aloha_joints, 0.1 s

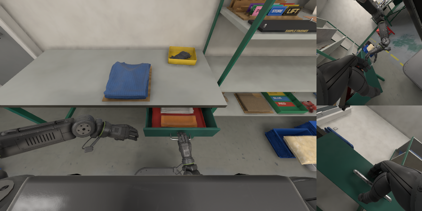R joints -23 29 -43 94 -128 -55 140, 334 -125 46, 87 15 -46, 46 8 89, 55, tips 12 5 104, 17 73 105, 3 72 106, -11 72 102, -23 74 92. L joints 50 78 -85 137 92 -32 -50, 287 141 175, 7 -19 -98, 1 98 -19, 55, tips 12 -6 105, 17 -73 105, 3 -74 105, -11 -73 102, -23 -75 92. Torso joints 663. Base. Head 0 54. Camera 122 0 685, 58 0 -81, 0 -100 0
[0.864, 1.358, -1.475, 2.386, 1.599, -0.558, -0.877, 0.68, 0.012, -0.006, 0.105, 0.017, -0.073, 0.105, 0.003, -0.074, 0.105, -0.011, -0.073, 0.102, -0.023, -0.075, 0.092, -0.401, 0.504, -0.745, 1.642, -2.235, -0.959, 2.449, 0.68, 0.012, 0.005, 0.104, 0.017, 0.073, 0.105, 0.003, 0.072, 0.106, -0.011, 0.072, 0.102, -0.023, 0.074, 0.092, 0.663, 0.000, 0.000, 0.000, -0.002, 0.951]

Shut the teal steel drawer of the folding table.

[0.864, 1.356, -1.476, 2.382, 1.602, -0.558, -0.880, 0.68, 0.012, -0.005, 0.105, 0.017, -0.073, 0.105, 0.003, -0.074, 0.105, -0.010, -0.074, 0.102, -0.023, -0.075, 0.092, -0.331, 0.480, -0.720, 1.611, -2.214, -0.888, 2.461, 0.71, 0.013, 0.005, 0.105, 0.017, 0.073, 0.105, 0.003, 0.078, 0.106, -0.011, 0.080, 0.102, -0.024, 0.075, 0.092, 0.664, 0.000, 0.000, 0.000, -0.001, 0.951]
